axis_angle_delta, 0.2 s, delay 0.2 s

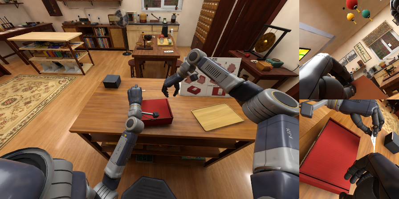R 573 -53 981, 0 -13 -99, -6 99 -13, 26, tips 15 27 124, 21 67 126, 4 67 125, -12 68 122, -28 70 109. L 571 144 991, 87 17 -46, -45 -9 -89, 0, tips 15 -41 123, 21 -52 125, 4 -53 125, -12 -47 121, -28 -49 109. Base. Camera 114 11 1392, 69 10 -71, 14 -99 0

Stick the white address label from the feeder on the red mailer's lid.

right position: 0.0 0.0 0.0; gripper: 2.6; thumb: 0.0 0.0 0.0; index: 0.0 -0.1 0.0; middle: 0.0 0.0 0.0; ring: 0.0 0.0 0.0; little: 0.0 0.0 0.0
left position: -5.5 -8.6 -0.1; rotation: -0.05 -0.01 1.00 1.9; thumb: 0.1 -1.1 -0.4; index: -0.1 0.8 -0.3; middle: 0.1 0.3 -0.1; ring: 0.0 0.0 0.0; little: 0.0 0.0 0.0
base: 0.0 0.0 0.0
